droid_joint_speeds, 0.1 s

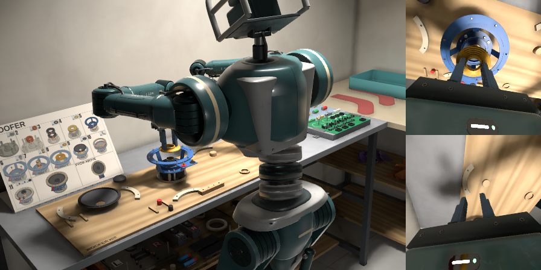R joints 85 34 -89 74 -94 88 -73, 558 -205 156, 0 -1 -100, -91 -41 0, 30. L joints 88 17 -97 89 -92 82 -108, 463 25 140, 0 -1 -100, -1 -100 1, 36. Torso joints 447. Base. Camera -864 908 776, 74 -58 -36, -63 -77 -6

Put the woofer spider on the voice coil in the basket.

[0.00, 0.01, 0.00, 0.00, 0.00, 0.00, -0.01, 0.73, -0.14, -0.08, -0.07, -0.12, -0.11, -0.12, -0.02, 1.00, 0.000, 0.000, 0.000, 0.00]
